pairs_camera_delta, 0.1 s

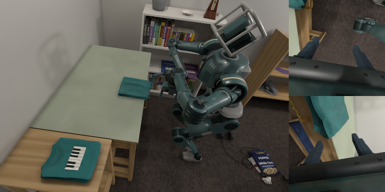R 94 -128 1235, -96 11 27, -26 -71 -65, 73. L 152 17 1041, -15 69 71, 98 19 2, 85. Base. Camera 826, 9 -70 -71

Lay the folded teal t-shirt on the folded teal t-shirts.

R: position x=-1 y=+2 z=+1 rotation rx=+0.0 ry=-0.2 rz=+0.2 grip=+11 | L: position x=-17 y=-5 z=+3 rotation rx=+0.2 ry=-1.9 rz=+1.9 | base forward=+0 left=+0 turn_left=+0.0
